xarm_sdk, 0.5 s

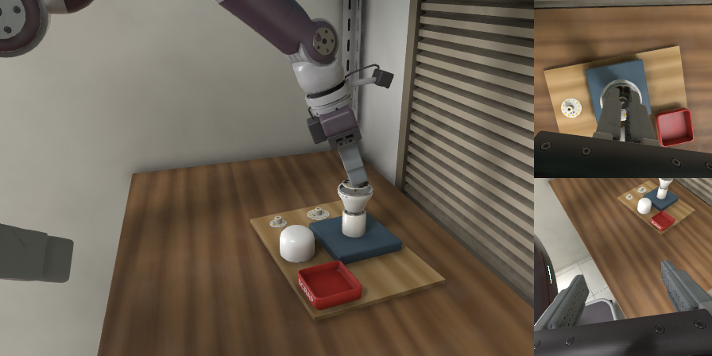R 278 -10 267, 24 74 -63, 97 -20 13, 94. L 601 408 140, 34 1 -94, 0 -100 -1, 12. Camera 482 -258 434, -4 91 -41, 100 2 -4
right.set_servo_cartesian([277.6, -9.6, 267.0, 168.4, -49.9, 87.4])
right.set_gripper_position(850)
left.set_servo_cartesian([601.2, 408.2, 140.0, -179.6, -19.8, -0.1])
left.set_gripper_position(109)

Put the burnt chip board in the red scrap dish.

right.set_servo_cartesian([277.5, -9.6, 267.0, 168.2, -50.0, 87.5])
left.set_servo_cartesian([599.2, 402.8, 155.8, -179.6, -19.8, -0.4])
left.set_gripper_position(4)
